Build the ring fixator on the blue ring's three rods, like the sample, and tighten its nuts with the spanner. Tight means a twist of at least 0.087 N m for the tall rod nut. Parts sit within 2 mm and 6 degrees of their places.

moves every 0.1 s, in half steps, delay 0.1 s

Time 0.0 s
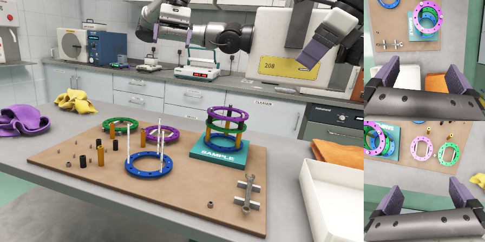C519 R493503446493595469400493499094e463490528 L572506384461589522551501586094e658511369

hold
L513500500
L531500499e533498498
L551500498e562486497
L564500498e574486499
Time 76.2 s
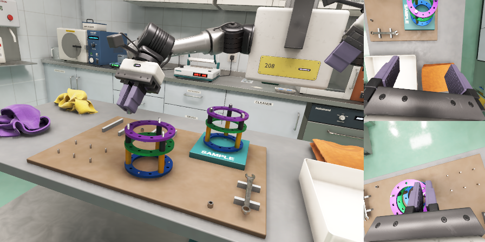C519 R473540372473578443410500543009e465516477 L588507384461589522551501586094e675509369

hold
hold
hold
R497504486
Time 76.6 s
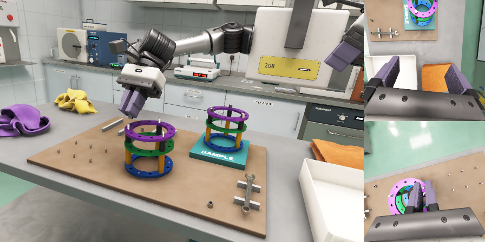C519 R474541372473578443410500543009e465516477 L588507384461589522551501586094e675509369

R495506473e506496477
R498506479e505500484
R498504492e502500495
R500510500
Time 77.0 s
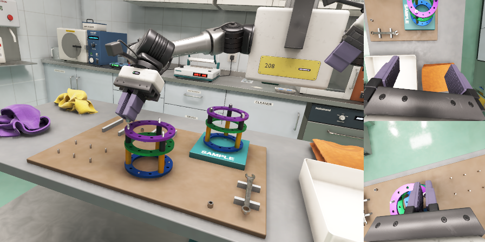C519 R473542368473578443410500543009e466516474 L588506384461589522551501586094e675509369

R500512500
R500512500
R500512500
hold
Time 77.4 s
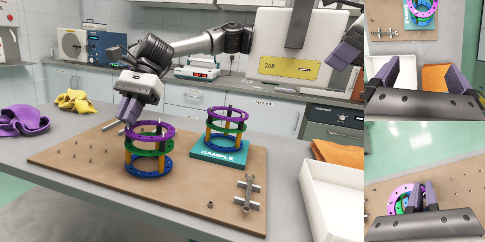C519 R473545368473578443410500543009e466517474 L588507384461589522551501586094e675509369

R500502500
hold
hold
R500502500500500500511
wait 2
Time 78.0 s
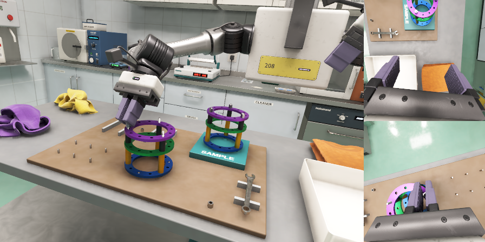C519 R473545369473578443410500543014e466517474 L588507384461589522551501586094e675509369

hold
hold
hold
R500500500505500497500
R501502502516500492500
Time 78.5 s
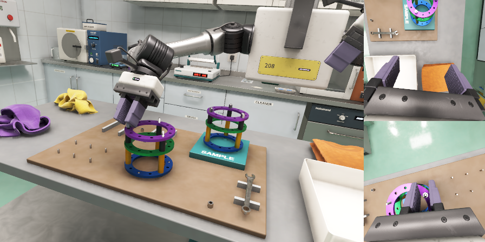C519 R473545369474579444410500543020e466517474 L588507384461589522551501586094e675509369

R502504504525500487500
R502504504529500487500
R503506505531500486500
R503504505531500486500
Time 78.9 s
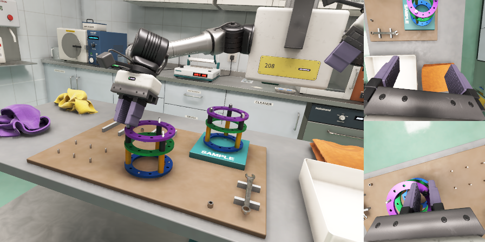C519 R473546369482591461410500543020e468515467 L588507384461589522551501586094e675509369

R503504505531500486500
R503504505531500486500
R503504505531500486500
R503502505530500484500
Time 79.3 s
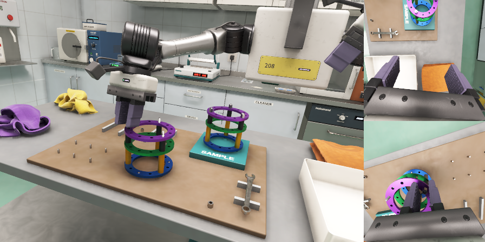C519 R474547371492598484410500543020e471513459 L588507384461589522551501586094e675509369

R502500504525500487500
R502500504519500492500
R502500504512500496500
R501500502507500496500
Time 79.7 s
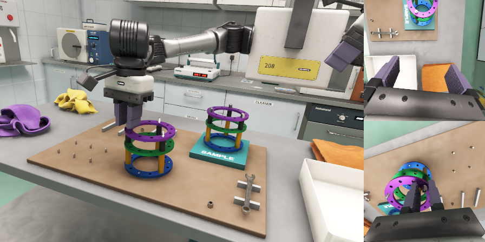C519 R474547371499600498410500543020e474511453 L588507384461589522551501586094e675509369

R500502500504500498500
hold
hold
hold
R500500500500500500497
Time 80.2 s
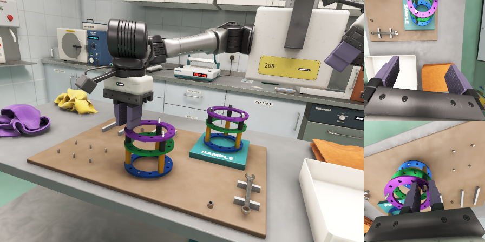C519 R474547371500600500410500543020e475511453 L588507384461589522551501586094e675509369

R500500500500500500496
hold
R500500500500500500497
hold
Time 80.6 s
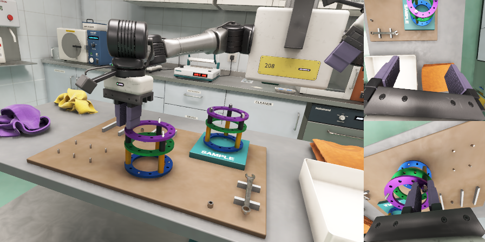C519 R474547371500600500410500543013e475511453 L588507384461589522551501586094e675509369

R500500500500500500497
hold
R500500500500500500497
hold
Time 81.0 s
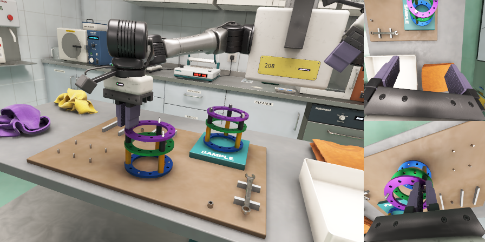C519 R474547371500600500410500543009e475511453 L588507384461589522551501586094e675509369

hold
R500500500500522500500
R500500500500558500500
R500500500500584500500
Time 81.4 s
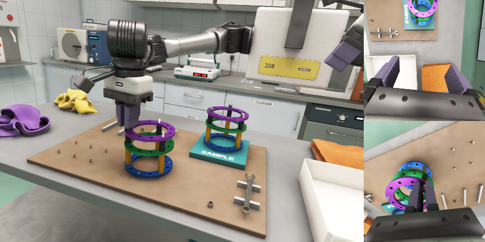C519 R474547371500600500420500560009e475512453 L588507384461589522551501586094e675509369

R500500500500592500500
R500500500500592500500
R500500500500594500500
R500500500500594500500
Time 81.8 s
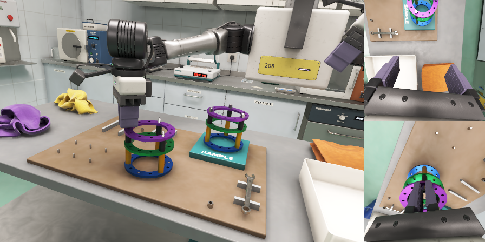C519 R474547371500600500476500597009e475513452 L588507384461589522551501586094e675509369

R500500500502594499500
R500500500500594500500
R500500500500592500500
R500500500500592500500
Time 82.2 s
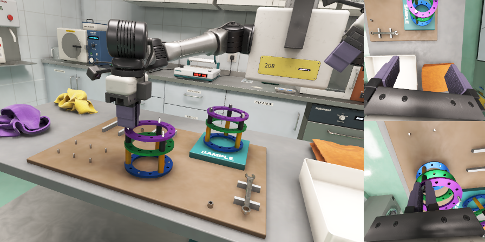C519 R474547372500600500544500590009e476515452 L588507384461589522551501586094e675509369

R500500500500594500500
R500500500500574500508
R500500500500534500500
R500500500500508500500
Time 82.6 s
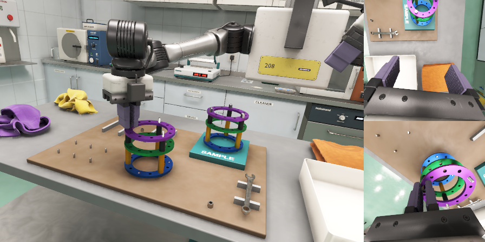C519 R474547372500600500582500557009e477517452 L588507384461589522551501586094e675509369

hold
hold
hold
R500500500500476500500
R500500500500434500500
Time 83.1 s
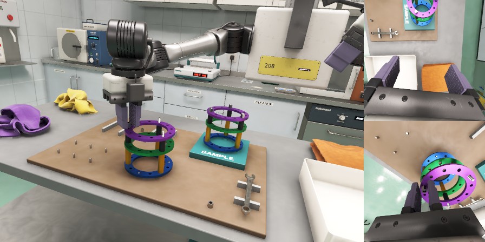C519 R474548372500600500581500559017e477517452 L588507384461589522551501586094e675509369

R500500500500402500500
R500498500500392500500
R500500500500392500500
R500500500500392500500
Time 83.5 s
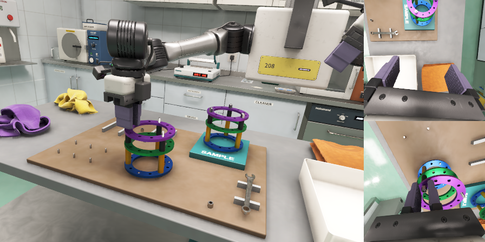C519 R474547371500600500524500597017e476514452 L588507384461589522551501586094e675509369

R500500500500392500500
R500498500500392500500
R500500500500392500500
R500500500500392500500
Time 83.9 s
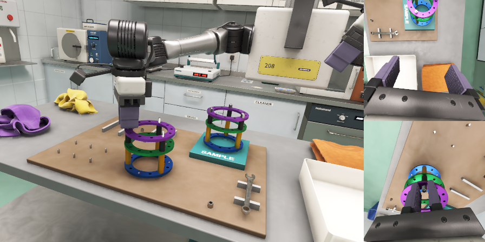C519 R474547371500600500446500584017e475512453 L588507384461589522551501586094e675509369

R500500500500392500500
R500500500500392500500
R500500500500392500500
R500500500500392500500
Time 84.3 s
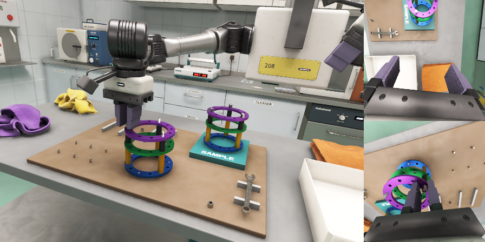C519 R474547371500600500402500520017e474510453 L588507384461589522551501586094e675509369

R500500500500392500500
R500500500501392497500
R500500500502392499500
R499500498500392500500
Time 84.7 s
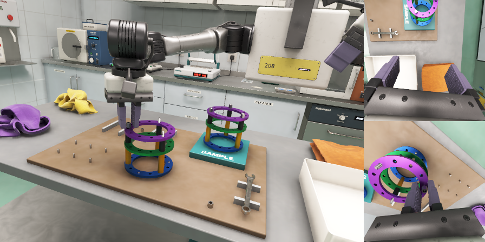C519 R474548372501600500418501443017e474508453 L588507384461589522551501586094e675509369

R500500500500392500500
R500500500499392498500
R500498500499392498500
R498500501500392500500
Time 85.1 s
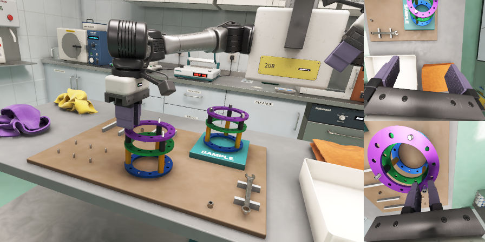C519 R475547371501600500484500401017e474507453 L588507384461589522551501586094e675509369

R500500500500392500500
R500500500500392500500
R500500500500392500500
R500500500500392500500
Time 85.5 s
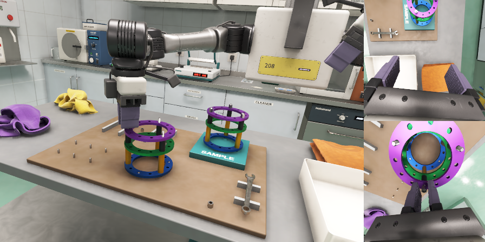C519 R474547371500600500560500420017e473506453 L588507384461589522551501586094e675509369

R500500500500416500500
R500500500500458500500
hold
hold
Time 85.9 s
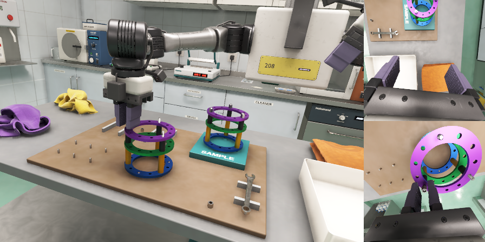C519 R474547371500600500591500458017e473505453 L588507384461589522551501586094e675509369

R500500500500500500497
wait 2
R500500500500502500496
hold
R500500500500500500497
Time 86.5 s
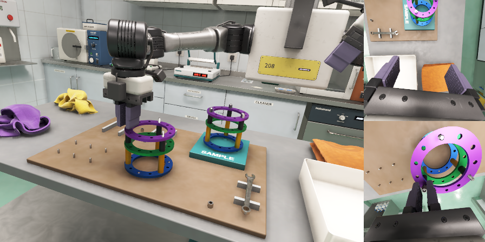C519 R474547371500600500590500457013e473505453 L588507384461589522551501586094e675509369

hold
R500500500500500500497
hold
hold
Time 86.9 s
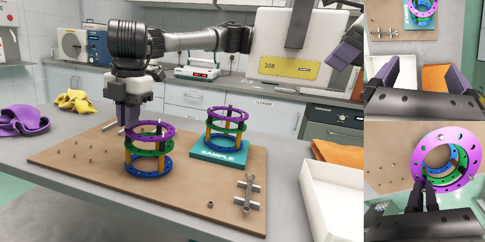C519 R474547371500600500590500457009e473505453 L588507384461589522551501586094e675509369

R500500500500506500500
R500500500500544500500
R500500500500586500500
R500500500500604500500
R500500500500608500500
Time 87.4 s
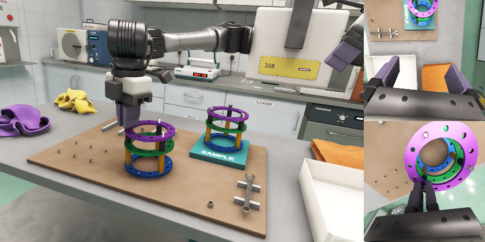C519 R474547371500600500565500424009e473506453 L588507384461589522551501586094e675509369

R500500500500608500500
R500500500500608500500
R500500500500608500500
R500500500500608500500
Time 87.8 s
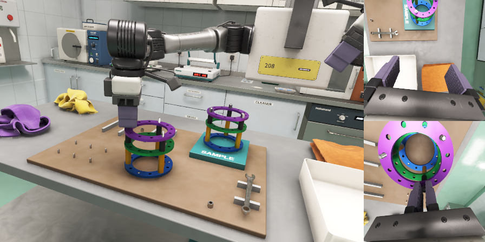C519 R474547371500600500491500400009e474507453 L588507384461589522551501586094e675509369

R500500500500608500500
R500500500500606500500
R500500500500606500500
R500500500500608500500
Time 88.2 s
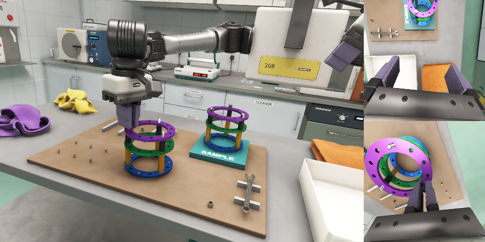C519 R474547372501600500422500437009e474508453 L588507384461589522551501586094e675509369

R500500500500608500500
R500500500500608500500
R500500500500608500500
R500500500502608499500
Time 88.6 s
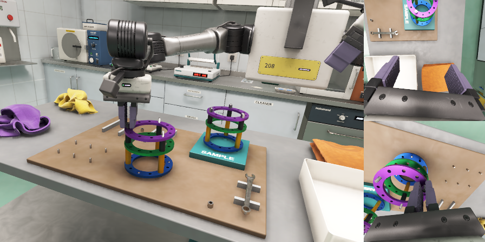C519 R474547372500600500401500512009e474510453 L588507384461589522551501586094e675509369

R500500500502608499500
R500500500501608502500
R500500500501608502500
R500500500500608500500
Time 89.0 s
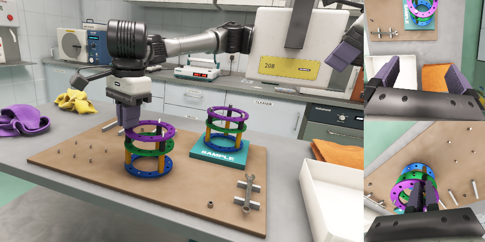C519 R474548372500600500440500580009e475512453 L588507384461589522551501586094e675509369

R500500500500608500500
R500500500500608500500
R500500500500606500500
R500500500500608500500e506516495
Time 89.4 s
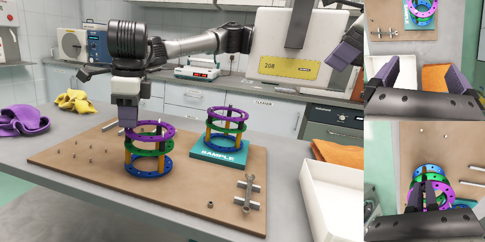C519 R474548372500600500516500599009e475514452 L588507384461589522551501586094e675509369

R500500500500608500500
R500500500500600500508
R500500500500562500500
R500500500500522500500
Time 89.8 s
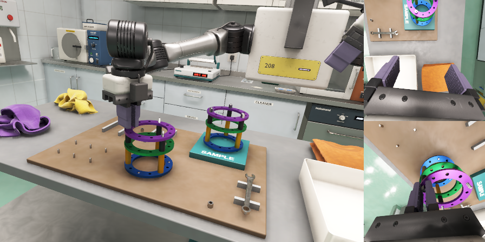C519 R474548372500600500579500562009e476516452 L588506384461589522551501586094e675509369

hold
hold
R500500500500500500500
R500500500500494500500
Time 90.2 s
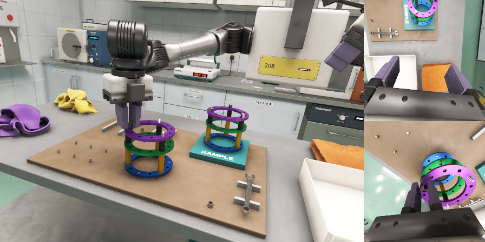C519 R474548372500600500581500559017e476516452 L588507384461589522551501586094e675509369

R500500500500456500500
R500500500500414500500
R500500500500394500500
R500500500500392500500
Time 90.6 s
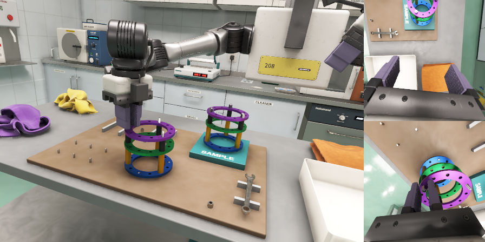C519 R474548371500600500550500587017e476515452 L588507384461589522551501586094e675509369

R500500500500392500500
R500500500500392500500
R500500500500392500500
R500500500500392500500
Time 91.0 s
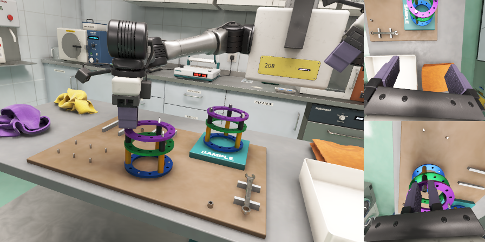C519 R474548371500600500472500596017e475512452 L588507384461589522551501586094e675509369

R500500500500392500500
R500500500500392500500
R500500500500392500500
R500500500500392500500
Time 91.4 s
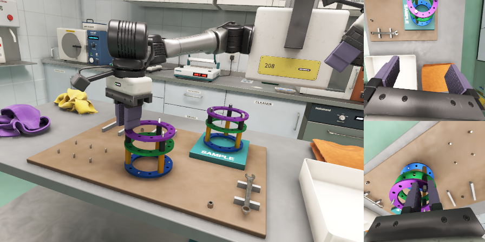C519 R474548372500600500411500546017e474510453 L588507384461589522551501586094e675509369

R500500500500392500500
R500498500500392500500
R500498500502392499500
R500500500502392499500
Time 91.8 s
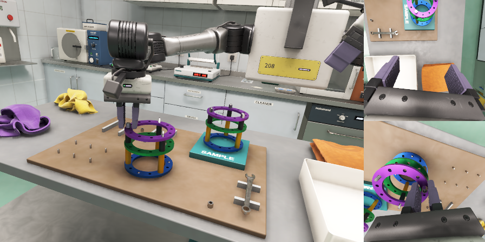C519 R474547371500600500405500468017e474509453 L588507384461589522551501586094e675509369

R499500498499392498500
R500500500499392498500
R498500501500392500500
R500500500500392500500
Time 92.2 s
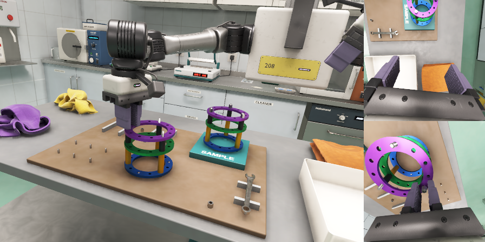C519 R475548371501600500457500410017e474507453 L588507384461589522551501586094e675509369

R500500500500392500500
R500500500500392500500
R500500500500392500500
R500500500500392500500
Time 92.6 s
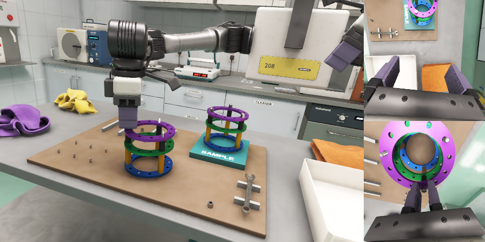C519 R474548371500600500536500407017e473506453 L588507384461589522551501586094e675509369

R500500500500392500500
R500500500500400500500
R500500500500436500500
hold
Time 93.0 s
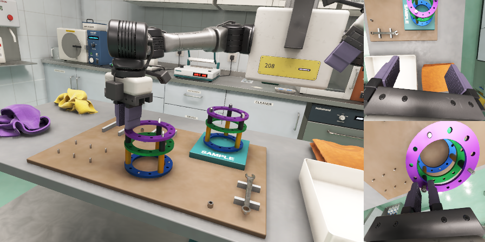C519 R474548371500600500589500455017e473505453 L588507384461589522551501586094e675509369

hold
hold
R500500500502500499497
R500500500500500500496
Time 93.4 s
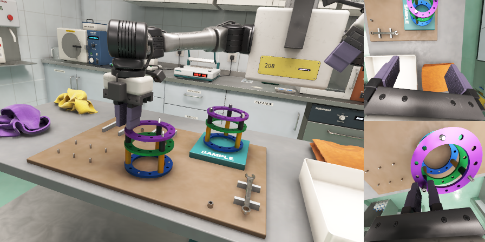C519 R474548372500600500591500459017e473505453 L588507384461589522551501586094e675509369

R500500500500500500500
R500500500500500500497
hold
R500500500500500500497
